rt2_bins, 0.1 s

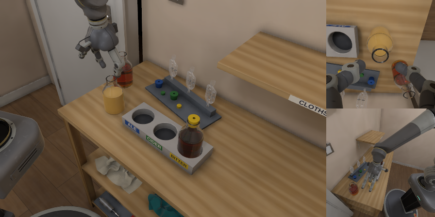R 502 -130 211, 13 -4 -99, 43 90 2, 57, tips 0 -41 176, 30 124 157, 0 39 178, -30 125 157. Base. Camera -238 -528 754, 72 18 -67, 27 -96 3

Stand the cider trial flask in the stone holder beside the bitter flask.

0 128 128 128 128 128 128 158 128 128 128 128 128 128 128 128 128 128 128 128 128 128 128
